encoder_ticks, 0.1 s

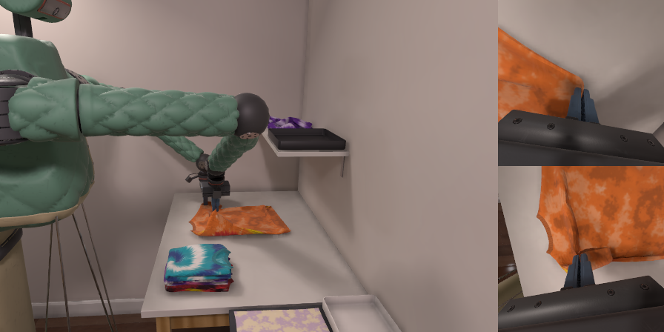R joints 89 -8 -120 91 -95 48 9, 573 349 892, 0 21 -98, 100 4 1, 2. L joints 51 82 -87 102 76 -55 25, 553 649 801, 0 -1 -100, -3 100 -1, 3. Torso joints 824. Base. Camera 442 -1033 1472, 19 94 -27, 98 -19 2
3064,1959,688,3085,970,2596,2155,2,2623,2984,1056,3204,2908,1418,2337,3,824,0,0,2048

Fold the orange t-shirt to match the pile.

3053,1928,690,3049,975,2609,2162,0,2623,2984,1056,3204,2907,1418,2337,6,824,0,0,2048
